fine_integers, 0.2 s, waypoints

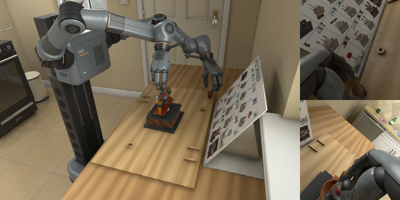R 602 -79 190, 0 0 -100, 23 -97 0, 20, tips 17 29 123, 25 65 125, 6 65 124, -14 43 57. L 716 194 75, 0 0 -100, -87 49 0, 41, tips 16 -18 124, 26 -76 125, 6 -76 125, -13 -40 66. Base. Camera 1004 -777 610, -48 71 -52, 85 53 -7
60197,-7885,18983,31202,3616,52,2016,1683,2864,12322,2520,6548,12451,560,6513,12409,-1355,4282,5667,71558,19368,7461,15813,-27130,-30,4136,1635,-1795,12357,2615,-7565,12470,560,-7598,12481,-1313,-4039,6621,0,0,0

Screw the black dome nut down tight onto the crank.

60139,-8042,19139,31160,3719,55,604,1681,3210,12223,2519,6449,12359,560,6412,12407,-1342,4244,5665,71478,19327,7541,15817,-27136,-26,4151,1646,-1790,12358,2584,-7574,12467,560,-7605,12477,-1321,-4038,6631,6,8,2
